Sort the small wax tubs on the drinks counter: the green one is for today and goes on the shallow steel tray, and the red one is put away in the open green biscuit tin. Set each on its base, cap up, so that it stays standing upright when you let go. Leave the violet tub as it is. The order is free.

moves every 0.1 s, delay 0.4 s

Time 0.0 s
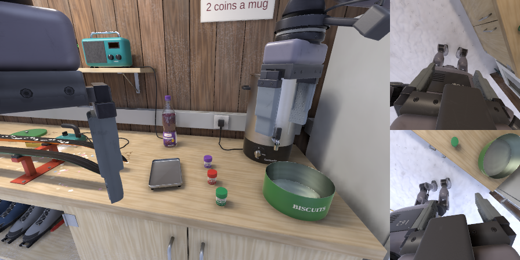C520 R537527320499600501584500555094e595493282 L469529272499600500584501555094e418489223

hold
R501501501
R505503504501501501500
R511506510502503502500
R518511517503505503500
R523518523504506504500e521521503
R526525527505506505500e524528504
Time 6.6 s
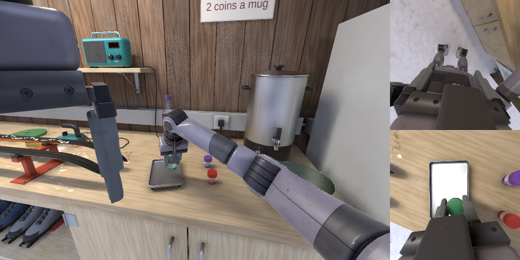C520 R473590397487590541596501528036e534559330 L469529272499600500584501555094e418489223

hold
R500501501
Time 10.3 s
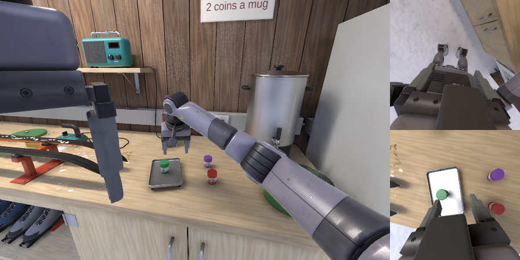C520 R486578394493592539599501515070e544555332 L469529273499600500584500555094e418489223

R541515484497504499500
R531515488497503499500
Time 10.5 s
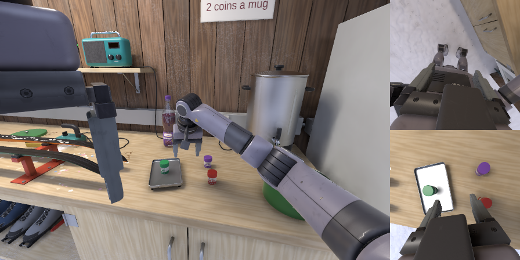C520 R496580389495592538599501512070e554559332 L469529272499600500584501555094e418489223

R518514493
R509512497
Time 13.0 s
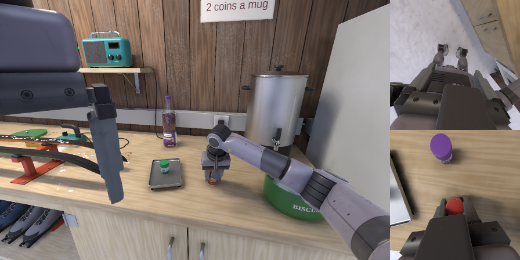C520 R516604387498594534600500506038e574569327 L469529273499600500584501555094e418489223

R512453496e501486503
R522455493
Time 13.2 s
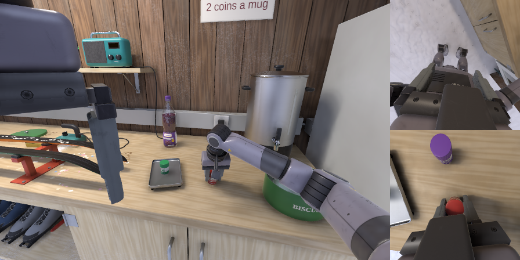C520 R517601387498594534600500506038e573568327 L469529272499600500584501555094e418489223

R536466489
R545480486e541484486
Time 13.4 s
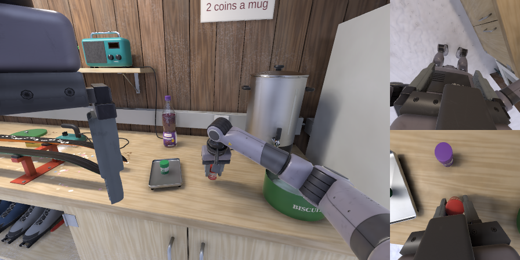C520 R517594387498594534600500506038e572565328 L469529273499600500584501555094e418489223

R551492484e550486478
R552498484
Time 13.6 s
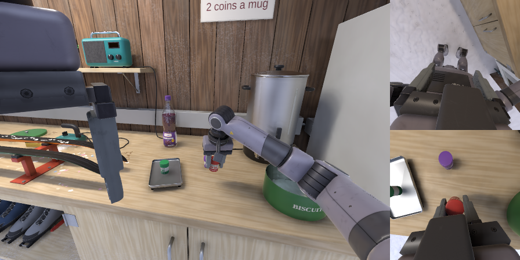C520 R520584386498594535600500506038e574561328 L469529273499600500584501555094e418489223

R552501484
R552501484
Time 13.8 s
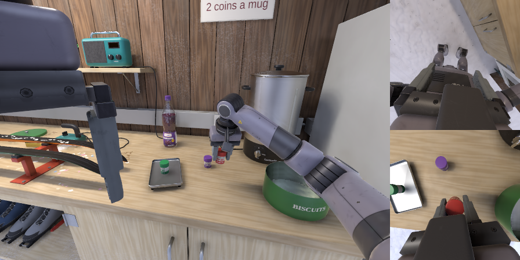C520 R528577383498594535600500506038e582559326 L469529273499600500584500555094e418489223

R552501483
R552502483
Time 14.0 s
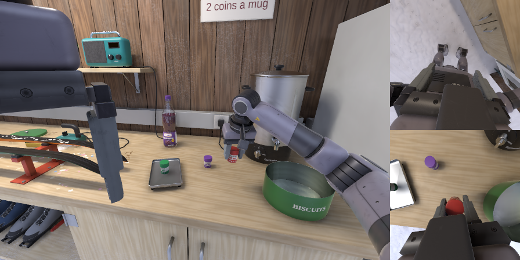C520 R538576380498594535600500506038e593556320 L469529272499600500584501555094e418489223

R551506484
R548514485
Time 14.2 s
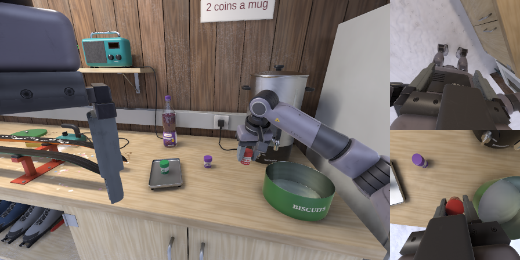C520 R549577377498594534600500506038e602553313 L469529272499600500584501555094e418489223

R540527488
R530538491
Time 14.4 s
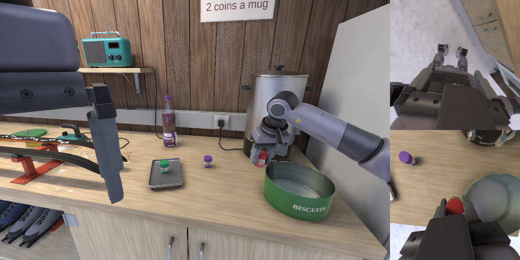C520 R560577373498594534600500506038e611547303 L469529273499600500584501555094e418489223

R517541495
R507536498
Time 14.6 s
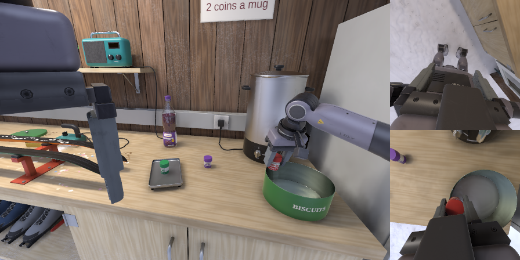C520 R573580369498594534600500506038e617540293 L469529273499600500584501555094e418489223

R501526500
R500517500
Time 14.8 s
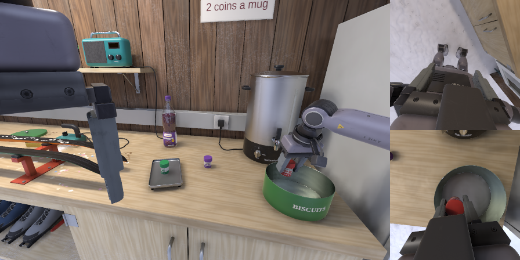C520 R578585367498594534600500506038e619536287 L469529273499600500584501555094e418489223

R500508500
hold
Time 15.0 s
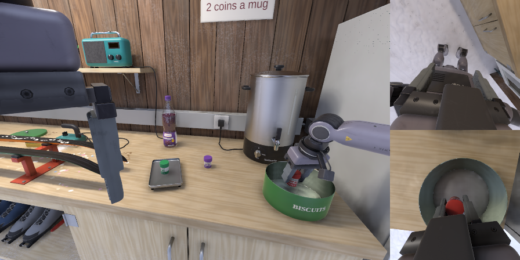C520 R581595366498594534600500506038e619535286 L469529273499600500584501555094e418489223

hold
hold
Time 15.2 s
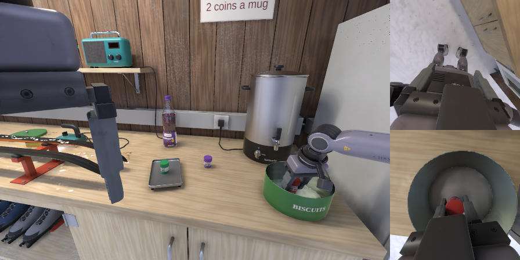C520 R581598366498594534600500506038e619535286 L469529273499600500584501555094e418489223

R500502500
R500505500
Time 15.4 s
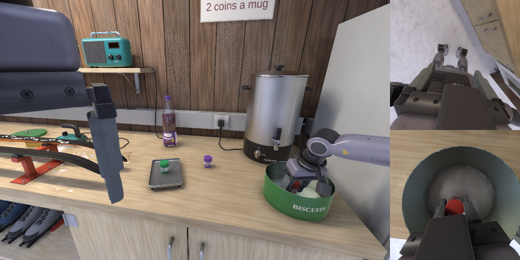C520 R581600366498594534600500506038e619535287 L469529273499600500584501555094e418489223

R500506500
R500506500
R500505500
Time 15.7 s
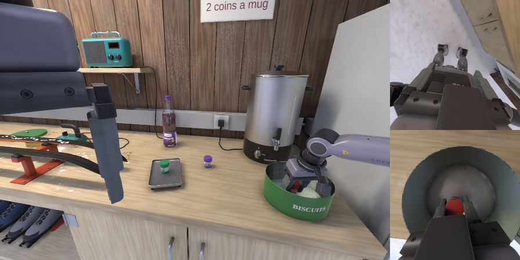C520 R581600366498594534600500506038e619535287 L469529273499600500584501555094e418489223

R500505500
R500504500
